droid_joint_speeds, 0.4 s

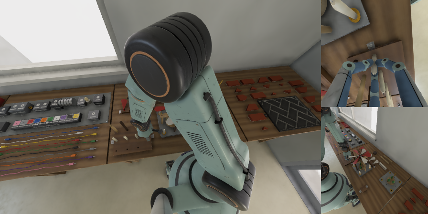R joints -45 33 132 -15 12 -70, 247 258 67, 1 0 -100, -65 76 0, 6, tips 0 -11 145, 9 6 144, -9 6 144. Torso joints 318. Base. Camera 35 200 754, 51 -7 -86, -15 -99 0

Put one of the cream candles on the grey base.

[0.00, -0.42, 0.04, 0.25, 0.37, -0.17, 0.84, 0.000, 0.000, 0.000, 0.000, 0.000, 0.000, 0.000, 0.000, 0.000, 0.000, 0.000, 0.000, 0.000]
